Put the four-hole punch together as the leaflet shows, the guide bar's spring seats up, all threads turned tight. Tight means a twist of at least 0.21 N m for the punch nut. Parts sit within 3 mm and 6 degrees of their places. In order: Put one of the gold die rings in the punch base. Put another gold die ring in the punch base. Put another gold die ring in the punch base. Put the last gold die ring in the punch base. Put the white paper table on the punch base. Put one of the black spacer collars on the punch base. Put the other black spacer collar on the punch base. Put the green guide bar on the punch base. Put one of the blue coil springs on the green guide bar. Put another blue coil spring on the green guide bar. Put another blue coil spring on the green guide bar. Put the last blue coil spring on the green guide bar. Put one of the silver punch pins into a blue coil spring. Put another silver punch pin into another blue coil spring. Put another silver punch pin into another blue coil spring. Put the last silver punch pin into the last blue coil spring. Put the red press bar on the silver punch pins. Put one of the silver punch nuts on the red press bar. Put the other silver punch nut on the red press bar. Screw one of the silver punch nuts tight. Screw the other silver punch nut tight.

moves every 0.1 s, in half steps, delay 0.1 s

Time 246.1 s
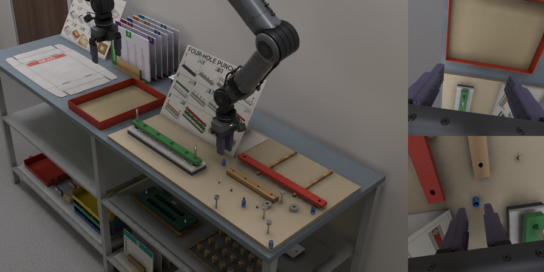C533 R522771651500600500428500430027e551648600 L409726742500600500574500567094e353616787

R500532500
R500542500
R502546500
R500538500
R500524500
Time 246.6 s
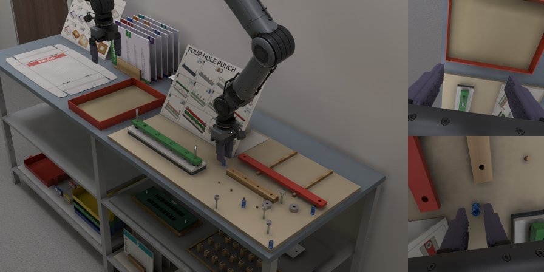C533 R522780650500600500428500430027e548653604 L409726742500600500574500567094e353616787

R500512500
hold
hold
R500500500500498500473
hold
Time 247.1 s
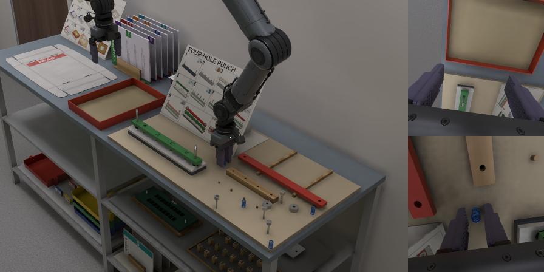C533 R521783651500600500428500430027e547655605 L409726742500600500574500567094e353616787

hold
hold
hold
hold
hold
